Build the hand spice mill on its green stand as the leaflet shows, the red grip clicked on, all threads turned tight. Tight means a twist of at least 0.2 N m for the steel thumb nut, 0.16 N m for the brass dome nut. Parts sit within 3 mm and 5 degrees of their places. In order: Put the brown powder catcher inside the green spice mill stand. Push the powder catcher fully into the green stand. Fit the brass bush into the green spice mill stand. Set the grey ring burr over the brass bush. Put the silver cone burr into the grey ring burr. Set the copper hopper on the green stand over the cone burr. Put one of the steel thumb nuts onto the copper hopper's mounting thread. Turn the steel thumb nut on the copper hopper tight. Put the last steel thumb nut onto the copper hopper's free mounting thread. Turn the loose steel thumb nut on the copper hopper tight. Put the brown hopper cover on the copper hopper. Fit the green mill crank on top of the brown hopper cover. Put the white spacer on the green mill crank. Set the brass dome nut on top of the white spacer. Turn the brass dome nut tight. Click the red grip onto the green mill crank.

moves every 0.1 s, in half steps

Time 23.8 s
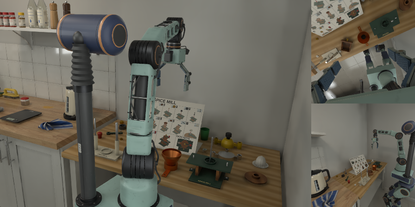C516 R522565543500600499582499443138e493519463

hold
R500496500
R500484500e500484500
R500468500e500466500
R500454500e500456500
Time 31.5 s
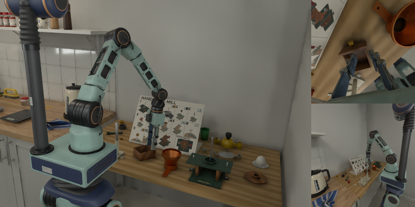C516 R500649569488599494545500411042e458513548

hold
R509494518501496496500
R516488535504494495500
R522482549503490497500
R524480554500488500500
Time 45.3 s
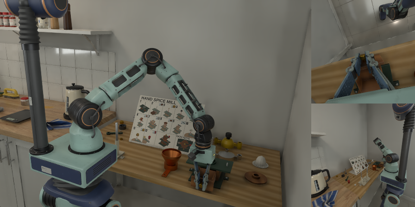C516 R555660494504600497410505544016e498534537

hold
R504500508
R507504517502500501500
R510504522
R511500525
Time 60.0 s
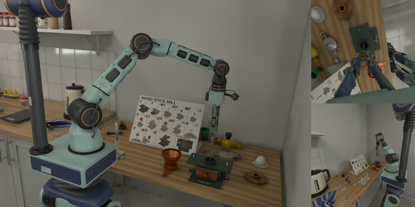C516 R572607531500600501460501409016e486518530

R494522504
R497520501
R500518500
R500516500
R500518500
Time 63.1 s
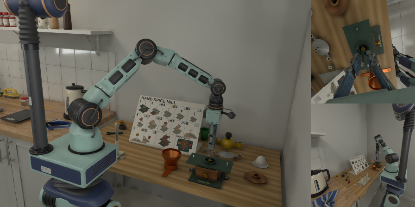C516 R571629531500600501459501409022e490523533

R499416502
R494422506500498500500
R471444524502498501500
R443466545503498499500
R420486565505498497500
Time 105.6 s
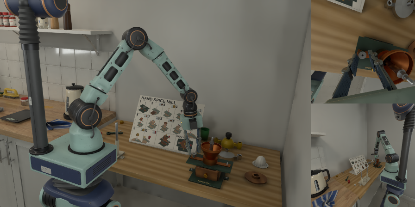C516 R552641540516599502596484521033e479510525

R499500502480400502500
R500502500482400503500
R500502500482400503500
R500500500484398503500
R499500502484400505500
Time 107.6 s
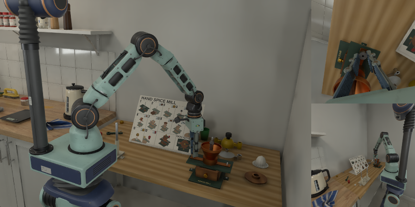C516 R553644539507600498481504598024e490514513

R498500499499508502500
R499500497502546501500
R499500497504588499500
R498500499507604498500
R498500499507608498500
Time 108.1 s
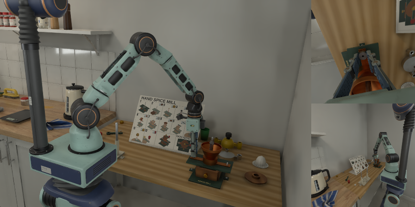C516 R553644539506600497543500590024e488514518

R498502499507610498500
R498502499508612496500
R500502500508610496500
R500500500507610498500
R500500500507610498500e483508539
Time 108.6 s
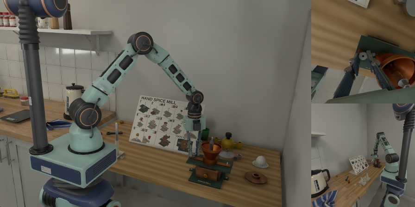C516 R553644539506600497600495508023e485515526

R500502500508608496500
R502502501506608496500
R502502501506608496500
R502502501508608496500
R502502501508610496500
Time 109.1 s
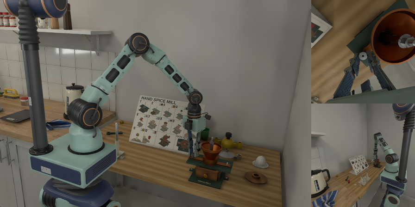C516 R552644539506600498558495418023e481517536

R503502499506610496500
R503502499506610496500
R503502499508610496500e486520542
R503502497508606496500
R503502497508608496500
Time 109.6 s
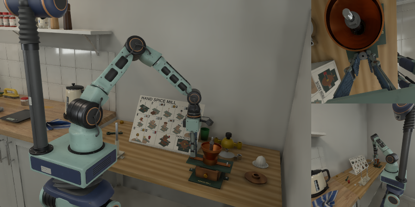C516 R552644540506600497460500408023e477522546

R503502497508610496500
R503502497508612496500
R504502495506608496500
R504502495506608496500
R502502494508610496500e488530536
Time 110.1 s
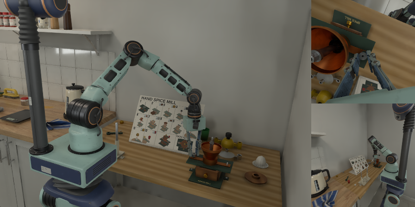C516 R552644540506600498401505489023e474528555

R502502494508608496500
R502502494506608496500
R500502494504610495500
R500502494505608497500
R500502494505610497500e491536529
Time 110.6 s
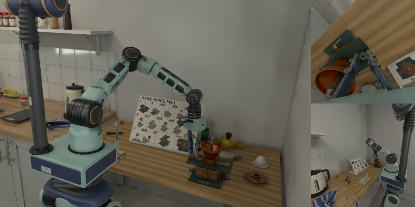C516 R553644540506600498432506573023e472536563

R499502496505610497500
R499502496505608497500
R499502496505600497500
R499502496503564499500e496522513
hold
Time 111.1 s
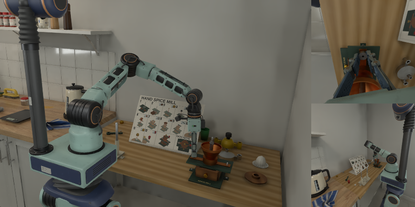C516 R553644540506600497515502599023e470544569

R499502496500504500500
hold
hold
R499502497500498500510
hold
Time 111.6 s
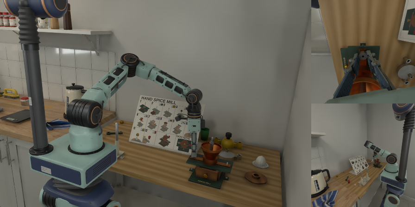C516 R553644540507600497516502599026e470544569

hold
hold
hold
R500488500499500497500
R499478502497492495500
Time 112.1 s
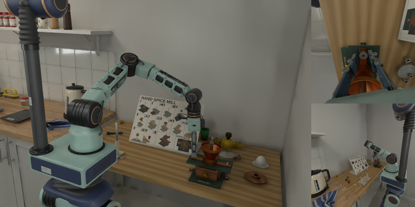C516 R553643540507600497515502599033e469544569

R497482501495454496500
R498494499491412501500e495474488
R502500501489394503500
R502502501488390505500
R500500500488390505500
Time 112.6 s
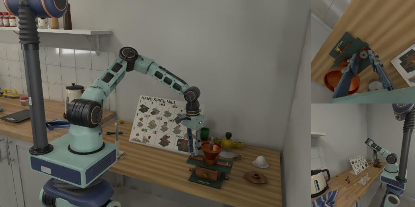C516 R552641540509599496435509576033e468536565

R500500500490390505500
R498500499490390505500e509470473
R500500500491388503500
R502500501489390503500
R500500500488392505500
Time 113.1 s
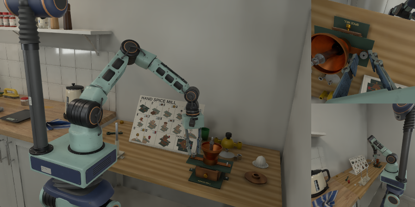C516 R552641540510599496402509481033e471527557

R500498500490392505500
R500498500490390505500
R500500500490392505500e510480470
R500500500488392505500
R500500500489390503500
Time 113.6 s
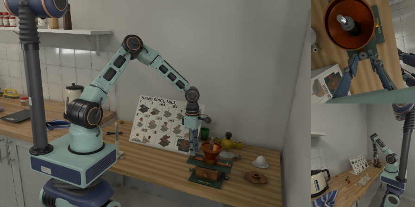C516 R552641540510599495467499406033e474521548

R500500500490388505500
R500500500490390505500
R502500501490390505500
R498500499488390505500
R500500500489392503500
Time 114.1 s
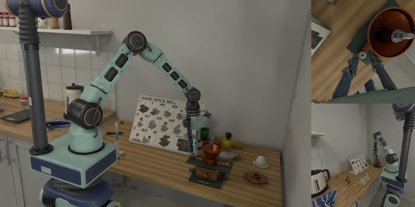C516 R552641540510599495565490425033e478516537

R500500500491390503500e512488470
R500500500490392505500
R500500500490392505500
R502500501491390503500
R500500500489392503500
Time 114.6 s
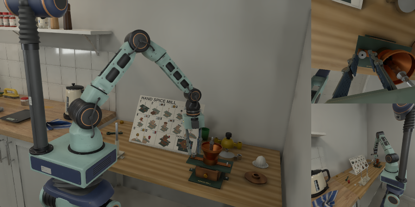C516 R553641539510599496598491518033e482513528

R498500499488390505500
R498500499488390505500
R501500498490390505500
R500500500490390505500
R500500500491400503500
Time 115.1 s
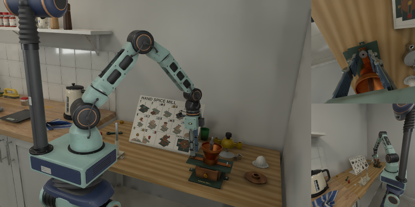C516 R553641539509599496533501594033e486512519

R500500500495436503500
hold
R499500502500498500500
hold
R500502500
